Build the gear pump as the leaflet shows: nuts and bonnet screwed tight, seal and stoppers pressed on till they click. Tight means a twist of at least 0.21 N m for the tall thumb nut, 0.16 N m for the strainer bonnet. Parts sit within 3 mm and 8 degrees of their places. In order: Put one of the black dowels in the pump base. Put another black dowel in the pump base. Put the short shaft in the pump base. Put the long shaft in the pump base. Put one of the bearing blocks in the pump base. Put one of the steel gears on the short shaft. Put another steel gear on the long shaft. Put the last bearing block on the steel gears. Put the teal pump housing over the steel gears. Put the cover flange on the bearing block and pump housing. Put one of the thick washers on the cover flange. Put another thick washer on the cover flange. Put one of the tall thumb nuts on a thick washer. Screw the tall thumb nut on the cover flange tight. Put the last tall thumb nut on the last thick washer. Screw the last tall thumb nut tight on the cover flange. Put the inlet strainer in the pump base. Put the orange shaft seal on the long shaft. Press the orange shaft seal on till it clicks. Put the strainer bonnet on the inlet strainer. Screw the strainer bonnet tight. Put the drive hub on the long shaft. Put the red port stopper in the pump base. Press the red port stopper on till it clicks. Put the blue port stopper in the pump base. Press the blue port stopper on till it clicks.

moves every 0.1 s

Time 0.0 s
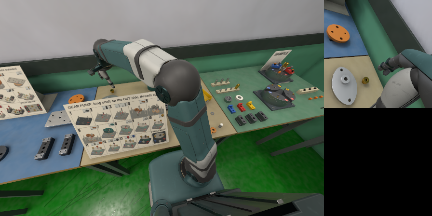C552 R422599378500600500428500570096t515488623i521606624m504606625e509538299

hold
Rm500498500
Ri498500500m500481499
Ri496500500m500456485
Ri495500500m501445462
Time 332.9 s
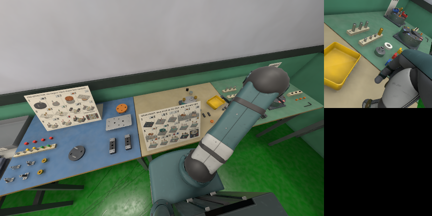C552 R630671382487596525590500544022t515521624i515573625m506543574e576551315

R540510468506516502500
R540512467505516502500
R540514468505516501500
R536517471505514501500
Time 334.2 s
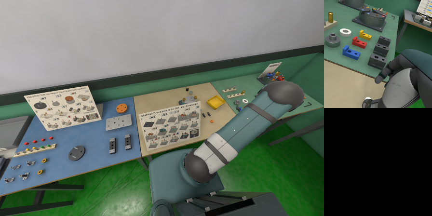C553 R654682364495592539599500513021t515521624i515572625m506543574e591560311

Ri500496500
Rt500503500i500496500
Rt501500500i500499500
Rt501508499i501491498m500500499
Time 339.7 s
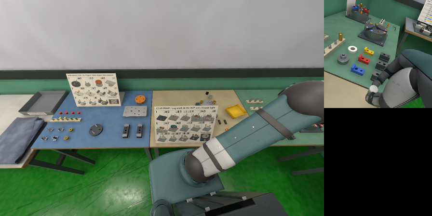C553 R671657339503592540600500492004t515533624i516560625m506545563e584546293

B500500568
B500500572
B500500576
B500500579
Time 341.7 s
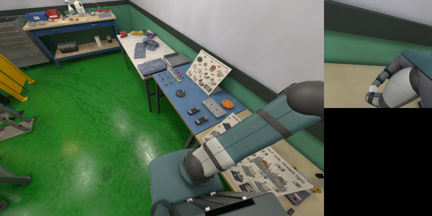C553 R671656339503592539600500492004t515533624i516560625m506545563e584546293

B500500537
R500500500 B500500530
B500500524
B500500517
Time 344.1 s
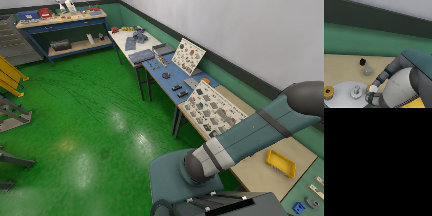C552 R671656339503592540600500492004t515533624i516560625m506545563e584546294

hold
hold
hold
hold
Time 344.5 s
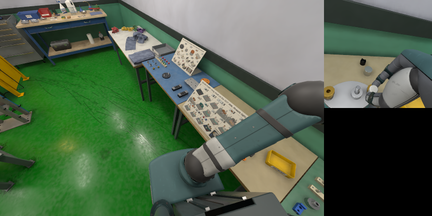C552 R671656339503592539600500492004t515533624i516560625m506545563e584546293

hold
R497511502
R494524505500499500500
R491534507500498500500
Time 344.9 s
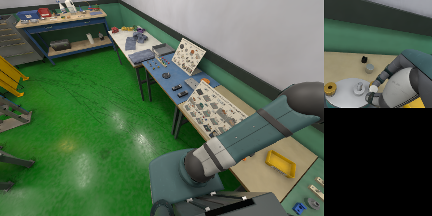C552 R670661340503592540600500493004t515533624i516560625m506545563e587548294

R488538506500498500500
R485539503500498500500
R483537501
R482530497500499500500
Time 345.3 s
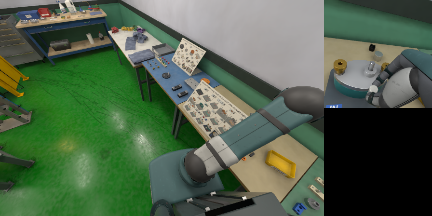C552 R663678341501592539600500496004t515533624i516560625m506545563e593555299

R485521495
R491510497
R497503499
hold
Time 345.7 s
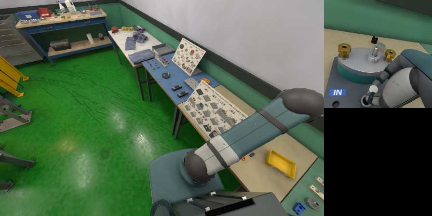C553 R659684340501592539600500496004t515533624i516560625m506545563e595558300

hold
R499505501
R499511502
R500512502
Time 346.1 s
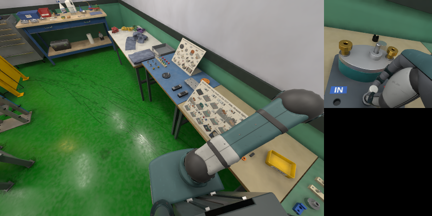C553 R659687340501592540600500496004t515533624i516560625m506545563e596559301

R500511500
R500513500
R499515500
R500510500
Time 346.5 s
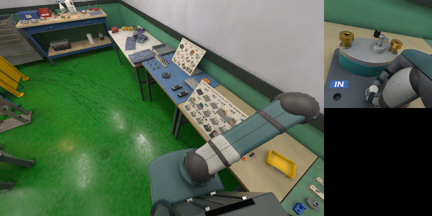C553 R659693340501592540600501496004t515533624i516560625m506545563e599564302

hold
hold
hold
Rt500505499i501494498
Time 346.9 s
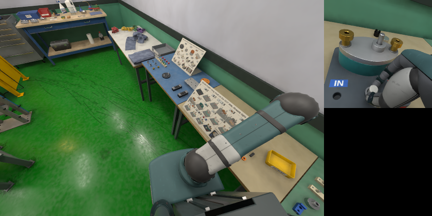C553 R659693340501592540600500496004t515533624i516560625m506545563e599564303

R499500500t500502500i500498500
Rt500499500i500501500
Rt500497500i500503500
Rt500495500i500505500
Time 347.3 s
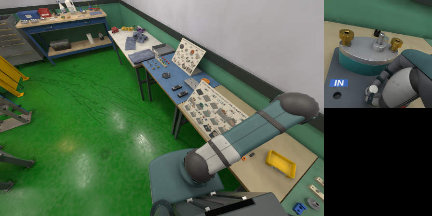C553 R659693340501592540600500496007t515531624i516562625m506545563e599564303

Rt500488500i500513500m500499505
Rt500490500i500511500m500499504
Rm500499507
Rt500498500m500500506
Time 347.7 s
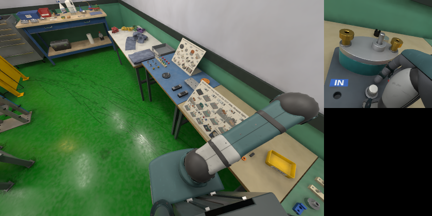C553 R659693340501592540600500496022t515521624i516573625m506543569e599564303

Rm500500506
Rm500500504
hold
R500499500
R500491500
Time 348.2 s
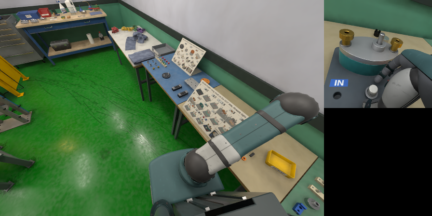C553 R659693340501592540600500496023t515520624i516574625m506543574e599564303

R501482498
R506483485499502500500
R511489470498505500500
R511491459497505500500
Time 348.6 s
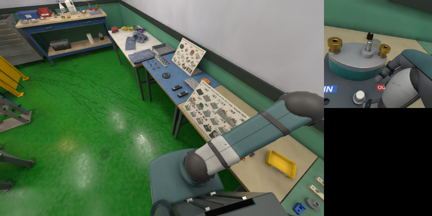C553 R662686334503592538600500493023t515520624i516574625m506543574e597559298

R505491453494503500500
R495491451490499501500
R486493452488496501500
R479496458487492501500
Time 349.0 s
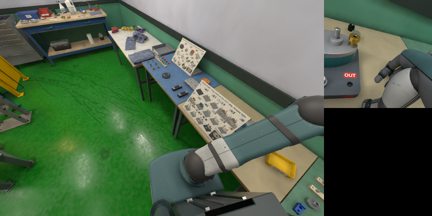C552 R660683313502596526600500493023t515521624i516574625m506543574e594553288

R475499464486489501500
R472502471487488500500
R472505476488488499500
R476510482490490499500
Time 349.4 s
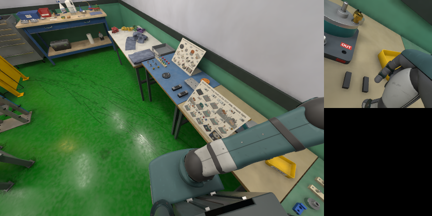C552 R648684299500600507599499510023t515521624i516574625m506543574e591549283

R482514488493492500500
R491510494496495500500
hold
hold
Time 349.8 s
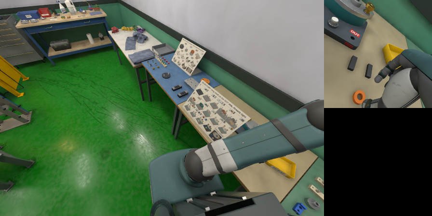C553 R643687296500600500598500518023t515521624i516574625m506543574e592550283

hold
R500517500
R499533501
R500529501
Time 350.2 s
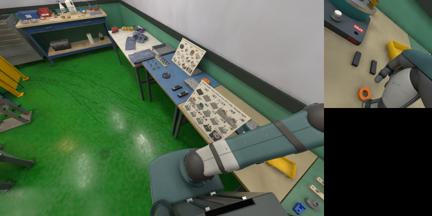C552 R643695296500600500598500518023t515521624i516574625m506543574e598556284

R500517500
R499507500500500500500
hold
R500501500i499499500
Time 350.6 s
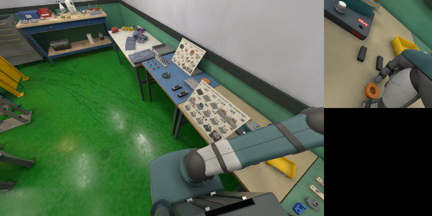C552 R643699296500600500598500518023t515520624i516574625m506543574e601559285

hold
Rt500505500i500496500
Ri500495500
hold
Rt500504500i500494500
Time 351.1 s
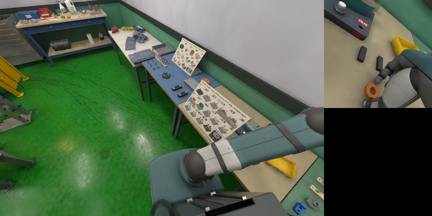C552 R643699296500600500598500518018t515524624i515572626m506543574e601559285

Rt500504500i500494500
Rt500504500i500493500
Rt500504500i500492499
Rt500504500i501491499
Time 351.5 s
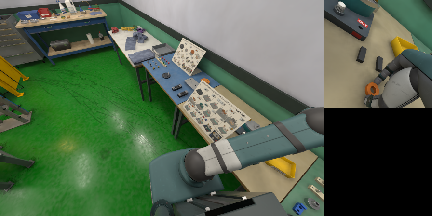C552 R643699296501600500598499518012t515529624i515569626m506543574e601559285

Rt500504500i501493499
Rt500503499i501493498
Rt500507498i501488497m500500497
Rt501511497i502485496
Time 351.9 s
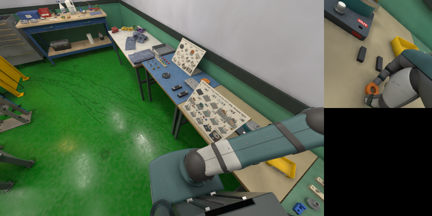C552 R643699296501600500598499518011t515529624i515567626m506543573e601559284

Rt501511497m500500497
Rm500500497
Rm500500497
Rt501511497m500500497
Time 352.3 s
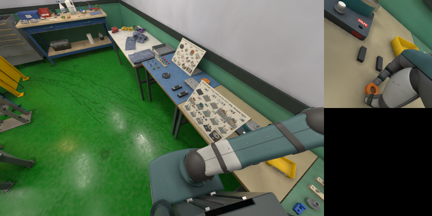C552 R643699296500600500598499518010t516530624i515566626m507544569e601559284

hold
R499500500m500500497
R499496500
R502489501
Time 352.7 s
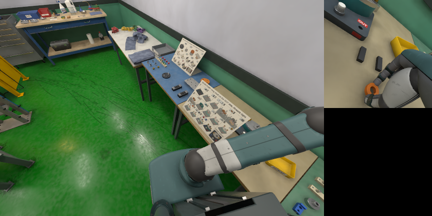C553 R643698296500600500598500518010t515529624i515566626m507544566e601559284

R513478504m500501497
R525471509500499500500
R534470514500498500500
R540471520500498500500
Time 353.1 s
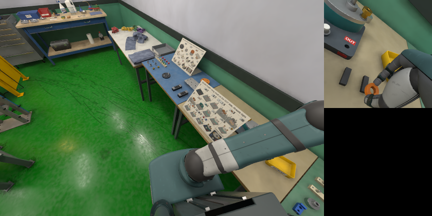C552 R655686301500600500598500520011t515529624i515566626m507545563e595552284

R541474525500497500500
R539475529500496500500
R535477535500495500500
R531479540500494500500
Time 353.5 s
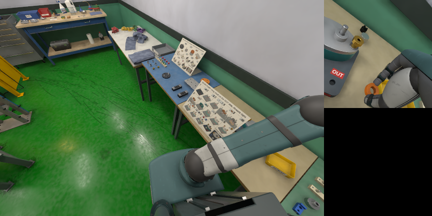C552 R671675314499600500596501527011t515529624i515566626m507545563e593552288

R526481544500494500500
R520482548501493499500
R514485551501492499500
R509489552501492499500
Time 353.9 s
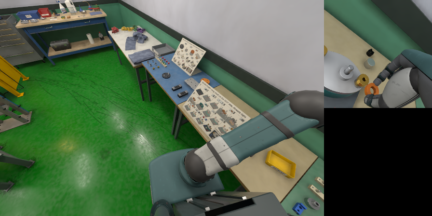C552 R680668335500600500593500537011t515529624i515566626m507545563e594555295

R504498545501493500500
R500504534500495500500
R499504520
hold
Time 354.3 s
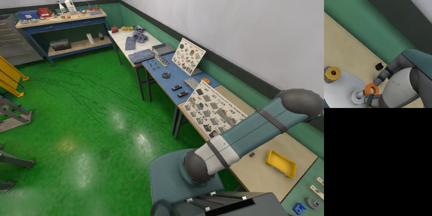C553 R680669347499600501590500543011t515529624i515566626m507545563e596559301

hold
hold
R499500501500500500500
hold
